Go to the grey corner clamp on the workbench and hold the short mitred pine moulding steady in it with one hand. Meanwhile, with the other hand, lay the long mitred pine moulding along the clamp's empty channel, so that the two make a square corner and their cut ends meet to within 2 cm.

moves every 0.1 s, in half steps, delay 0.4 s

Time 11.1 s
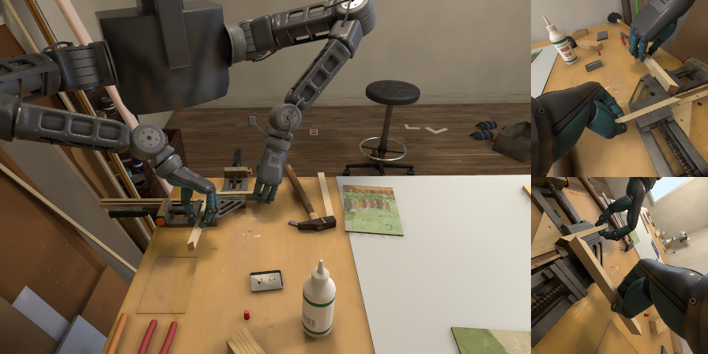C535 R455639408502592461599504513006t516533624i520554626m505553625r487549622e351555401 L487645443465593513500487599007t515463624i521442626m504440625r487440622e558545512

R503514511t498521492
R502508510
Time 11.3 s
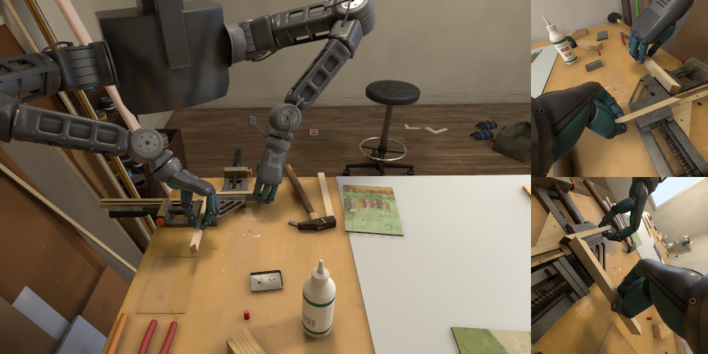C535 R455641408504593464598503518006t516533624i520554626m505553625r487549622e351555401 L487645443465593513500487599007t515463624i521442626m504440625r487440622e558545512

R503504508
R500504504506500501500
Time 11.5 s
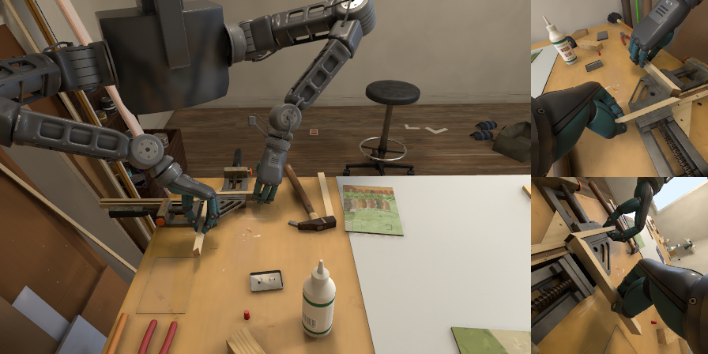C535 R456644409505593465598503520006t516533624i520554626m505553625r487549622e352557400 L487645443465593513500487599007t515463624i521442626m504440625r487440622e558545512

R500504500511500501500
R499504497513500500500
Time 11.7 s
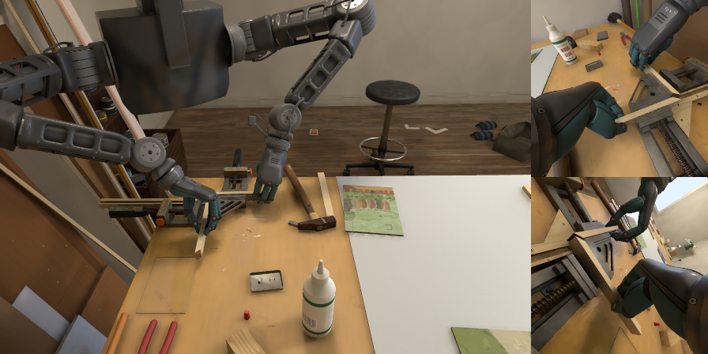C535 R456646410505593465598502520006t515533624i520554626m505553625r487549622e353559400 L487645443465593513500487599007t515463624i521442626m504440625r488440622e558545512

R501504498513500500500 Li500514494m500503499r500503499
R501502498509500500500
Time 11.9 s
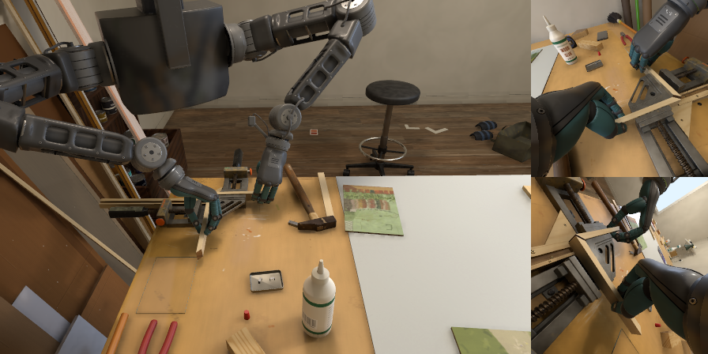C535 R456646411505593465598502521006t515533624i520554626m504553625r487549622e353559400 L487645443465593513500487599007t515463624i521442626m504440625r488440622e558545512

R500502500504500500500
R500502500503500499500
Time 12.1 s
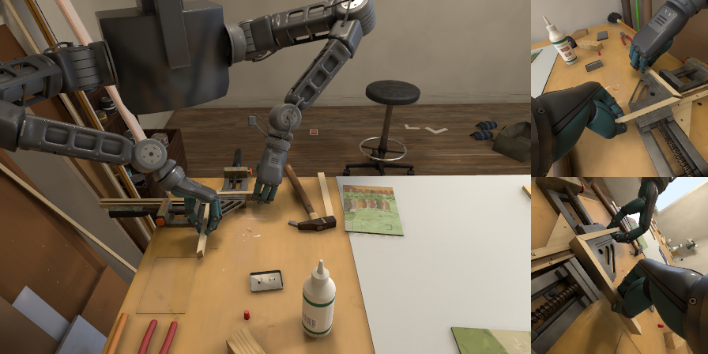C535 R456647411505595468598502521006t515533624i520554626m504553625r487549622e353559400 L487645443465593513500487599007t515463624i521442626m504440625r488440622e558545512

hold
hold
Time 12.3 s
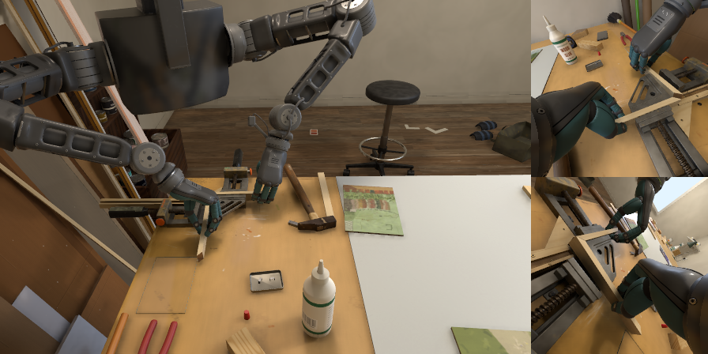C535 R456647411505596474598501521006t515533624i520554626m504553625r487549622e354557400 L487645443465593513500486599007t515463624i521442626m504440625r487440622e558545512

Rt498516495i500488495m500499499
Rt499505499i500496499m500499500r500498499
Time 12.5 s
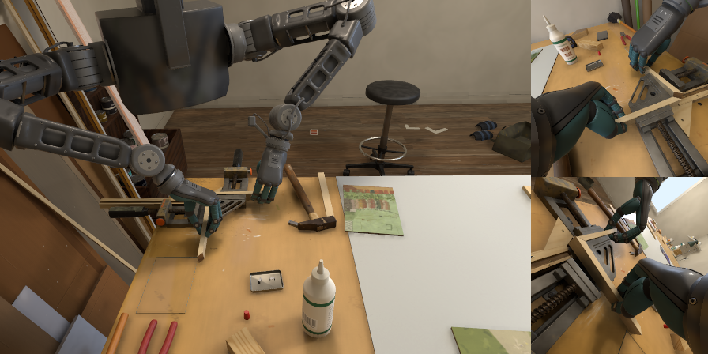C535 R456647411505597475598500521006t515533624i520554626m504553625r487549622e354557400 L487645443465593513500486599007t515463624i522442626m504440625r487440622e558545512

Rt500499500i500501500m500501500r500501500
Rt500497500i499503500m500503500r500504500
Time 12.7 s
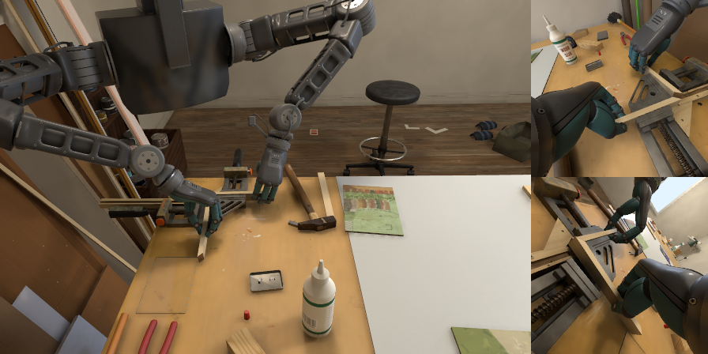C535 R456647411505597476598500521006t515533624i520555626m504553625r487549622e353557400 L487645443465593513500486599007t515463624i522442626m504440625r487440622e558545512

Rt500495499i499506500m500506500
Rt500490499i500513498m500513500r500515500
Rt500493500i501512499r501512499
Rt500499500i501507499r501509499
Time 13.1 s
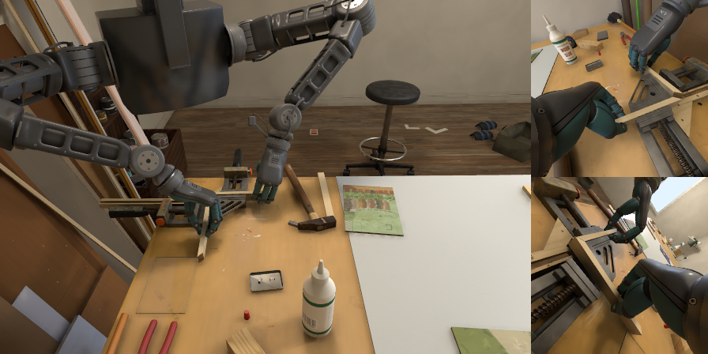C535 R456647411505597476598500521008t515531625i520556627m504554625r487550622e353557400 L487645443465593513500486599007t515463624i522442626m504440625r487440622e558545512

Ri501501500r500506500
Rr500504500
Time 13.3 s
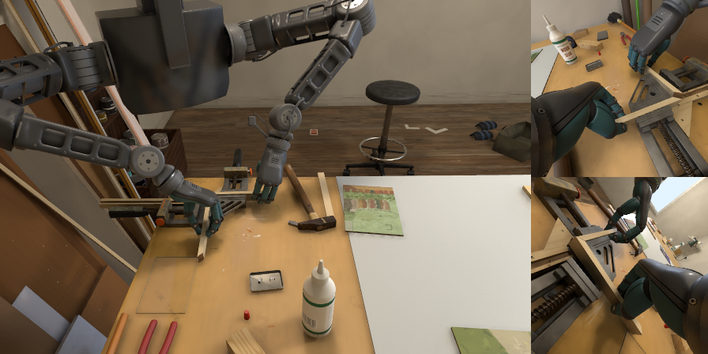C535 R456647411505597476598500521018t515527624i519561626m504559625r487555622e353557400 L487645443465593513500486599007t515463624i522442626m504440625r487440622e558545512

R499498502t500496500i501505500m500506500r500510500 Lt502486495i498511496r500502499
R499488502t500483500i500518500m500517500r500518500 Lt501495499i499504499m500501500r500501500
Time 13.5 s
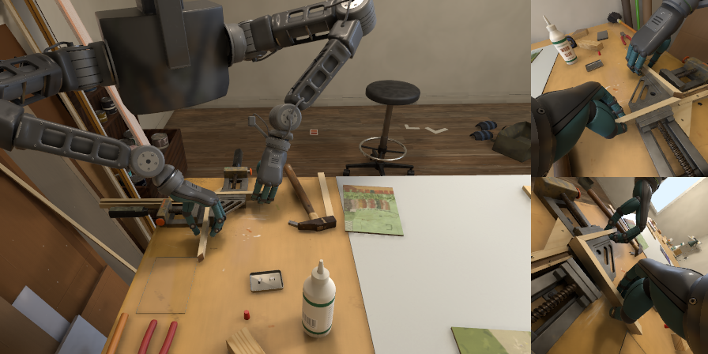C535 R456647411505597476598500521028t515523624i520567625m504566625r487563622e353557400 L487645443465593513500486599007t515463624i522442626m504440625r487440622e558545512

R500476500t500481500i500519500m500518500 Lt500501500i500499500m500499500r500499500
R498454499m500514500r500514500 Lt500503500i501497500m500497500r500497500
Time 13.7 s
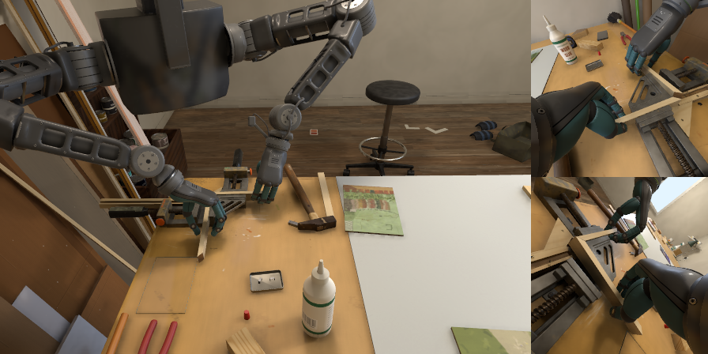C535 R456647411505597476598500521026t515526624i520567625m504567625r488566622e353557400 L487645443465593513500486599007t515463624i522442626m504440625r487440622e558545512

R496432500 Lt500505500i501495500m500495500r500495500
R483412503t500498500e469434525 Lt500518499i500483499m500485499r500488500
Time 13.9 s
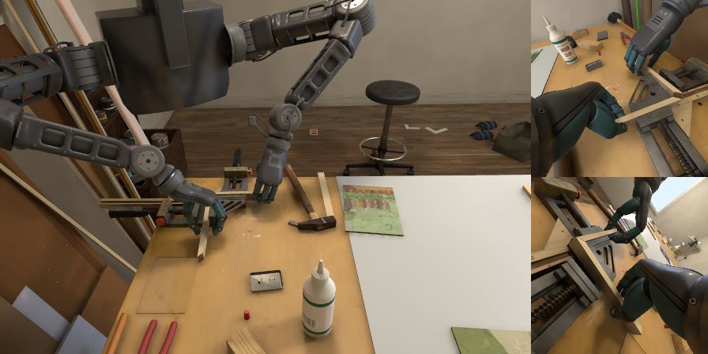C535 R456647411505597476598500521031t515524624i521570625m504570625r488570622e353557400 L487645443465593513500486599007t515463624i521442626m504440625r487440622e558545512

R473406504 L500498500t500523500i499477499m500479500r500483500
R470424505 L500492500i499482499m500484500
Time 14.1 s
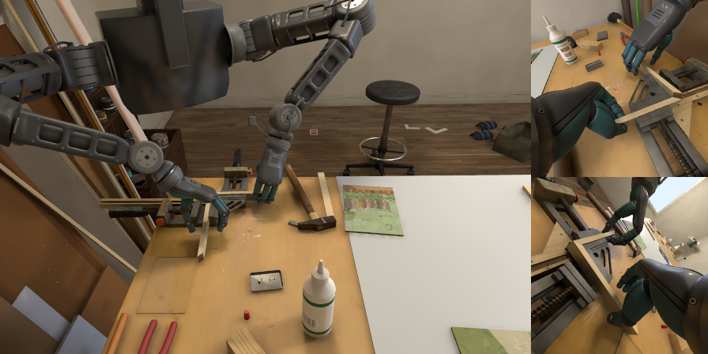C535 R456644411505597476598500521058t515510624i521584626m504583625r488582622e353555400 L487645443465593513500486599009t515464625i522440626m504439625r487439622e558545512

R475450505e471460526 L500486500t500510500i499492500r500489500
R480466503e495428531 L502480501
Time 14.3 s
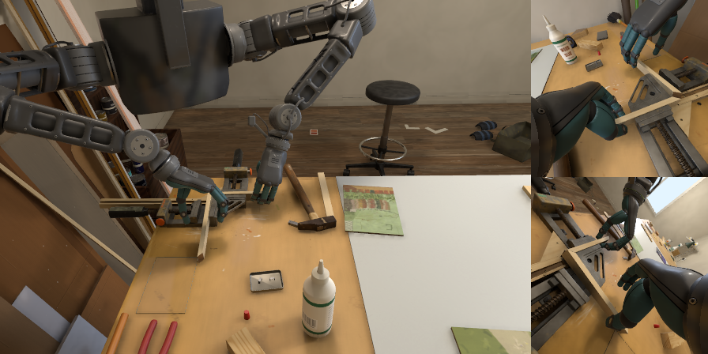C535 R455633411505597476598500521065t515507624i521587625m504587625r488587622e349546403 L487645443465593513500486599020t515469625i522435626m504434625r487434622e558545512

R486474502499500502500e510422532 L503458499
R491486500e512444524 L504436502
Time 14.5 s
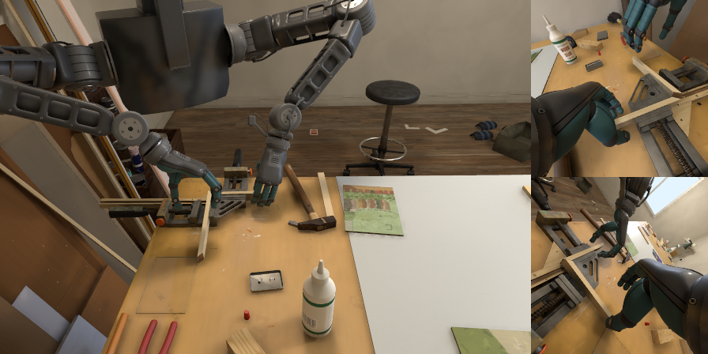C535 R452625411506597476598499521065t515507624i521587625m504587625r488587622e346543405 L487645443465593513500486599045t515482624i522422625m504422625r487425622e558545512

Re510474512 L509414509
R500498500 L515406519e484436571
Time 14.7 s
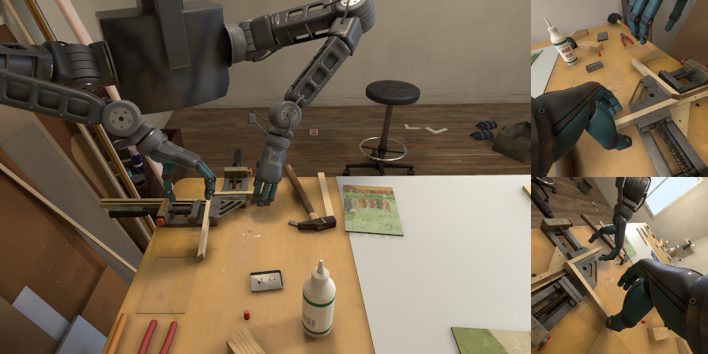C535 R450621412506597476598499521065t515507624i521587625m504587625r488587622e342539408 L487643443465593513500486599055t515488624i521418625m504418625r487419622e558544513

L518416523e500472583
L515438523e506494573
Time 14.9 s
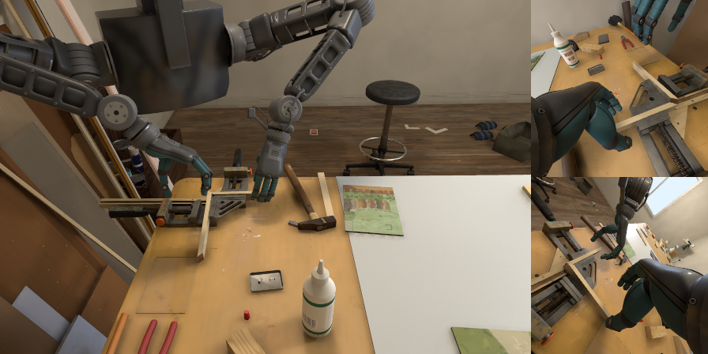C535 R448618412505597475598500521065t515507624i521587625m504587625r488587622e343531412 L488638443465593513500486599055t515488624i521418625m504418625r487418622e557540514

L511464514
L505484507
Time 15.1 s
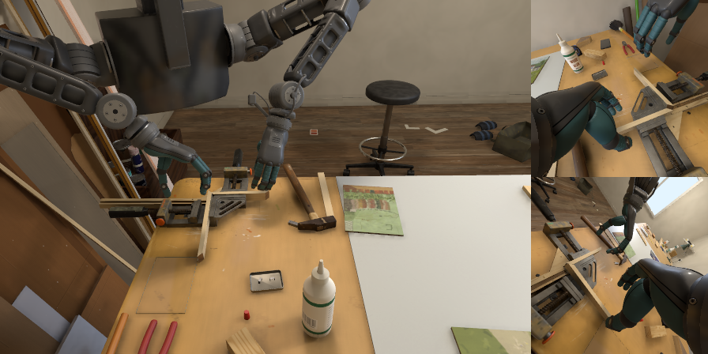C535 R448618412505597476598500521065t515507624i521587625m504587625r488587622e344527413 L489628444466593513500487599055t515488624i521418625m504418625r487418622e554531518

L501494503
hold
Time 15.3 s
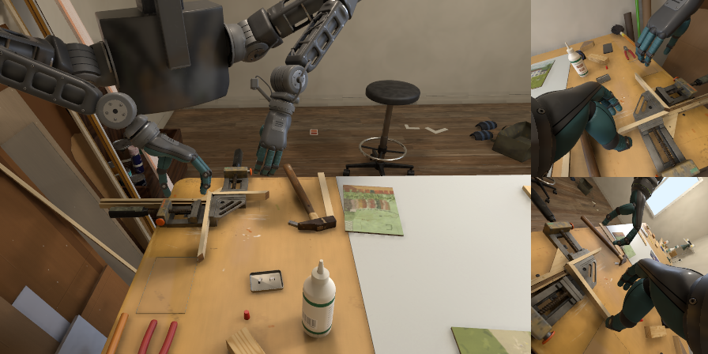C535 R448618412505597476598500521065t515507624i521587625m504587625r488587622e344527413 L491618448465593513500487599055t515488624i521418625m504418625r487418622e554527531

hold
hold
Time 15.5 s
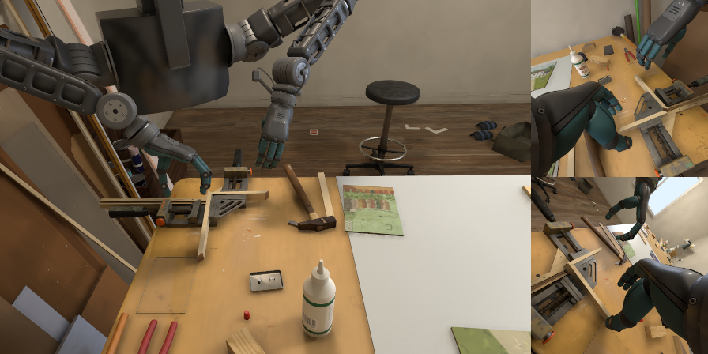C535 R448618412505597476598500521065t515507624i521587625m504587625r488587622e344527413 L492616449465593513500486599055t515488624i521418625m504418625r487418622e554527533

hold
hold
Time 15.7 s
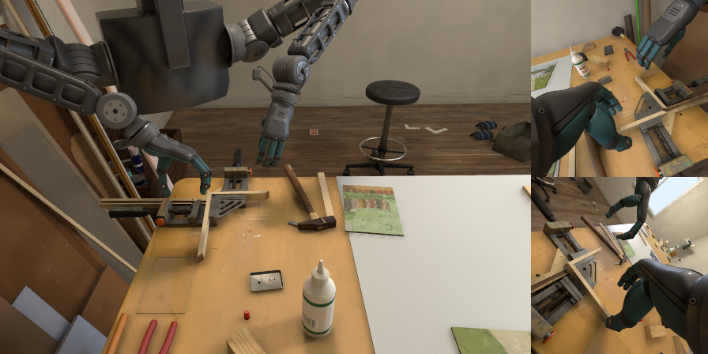C535 R448618412505597476598500521065t515507624i521587625m504587625r488587622e344527413 L492616449465593513500486599055t515488624i521418625m504418625r487418622e554527534

hold
hold
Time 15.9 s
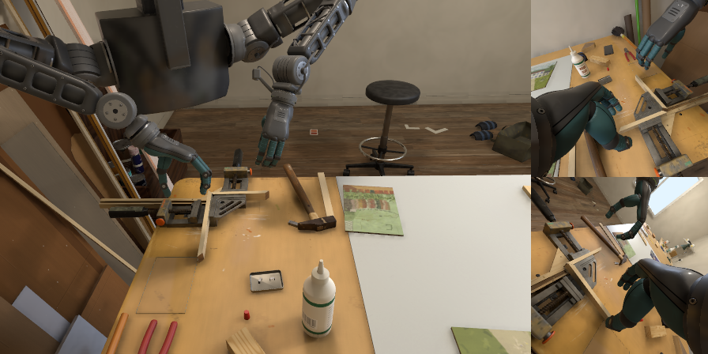C535 R448618412505597476598500521065t515507624i521587625m504587625r488587622e344527413 L492616449465593513500486599055t515488624i521418625m504418625r487418622e554527534

hold
hold
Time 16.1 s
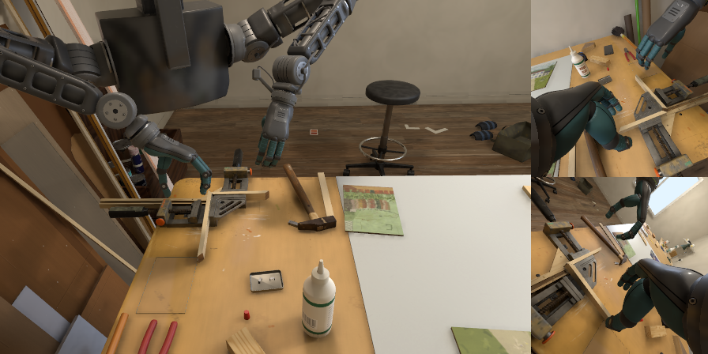C535 R448618412505597476598500521065t515507624i521587625m504587625r488587622e344527413 L492616449465593513500486599055t515488624i521418625m504418625r487418622e554527534

hold
hold
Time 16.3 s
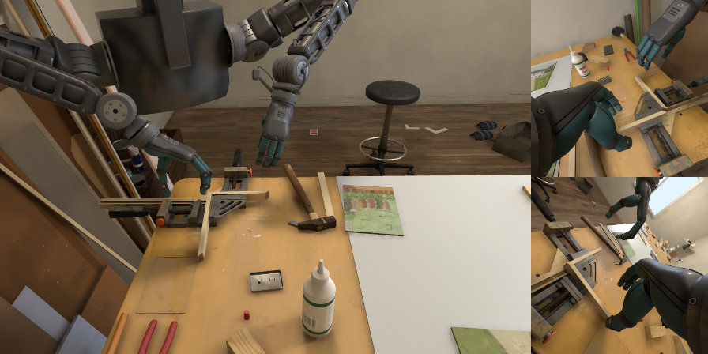C535 R448618412505597476598500521065t515507624i521587625m504587625r488587622e344527413 L492616449465593513500486599055t515488624i521418625m504418625r487418622e554527534

done
